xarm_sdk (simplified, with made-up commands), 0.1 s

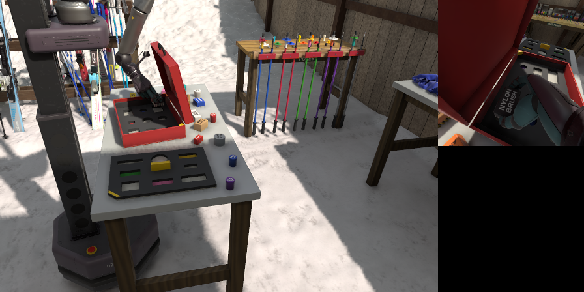R 340 103 855, 50 2 -86, 3 -100 0, 68, tips 15 6 124, 23 89 125, 6 89 125, -10 42 56, -22 41 51. Base. Camera 66 -1332 1471, 33 78 -52, 93 -38 3
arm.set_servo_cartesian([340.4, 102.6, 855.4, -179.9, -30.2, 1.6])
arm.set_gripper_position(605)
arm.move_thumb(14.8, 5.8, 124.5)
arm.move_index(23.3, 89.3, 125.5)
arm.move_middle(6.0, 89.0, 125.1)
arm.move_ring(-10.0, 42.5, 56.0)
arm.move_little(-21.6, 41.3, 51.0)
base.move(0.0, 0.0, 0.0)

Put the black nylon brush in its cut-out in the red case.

arm.set_servo_cartesian([341.0, 100.2, 836.8, -180.0, -30.1, -0.3])
arm.set_gripper_position(474)
arm.move_thumb(16.1, 33.5, 121.3)
arm.move_index(22.6, 74.9, 125.4)
arm.move_middle(5.6, 74.6, 123.1)
arm.move_ring(-10.6, 42.1, 56.4)
arm.move_little(-21.2, 41.3, 51.0)
base.move(-0.2, -0.1, 0.0)
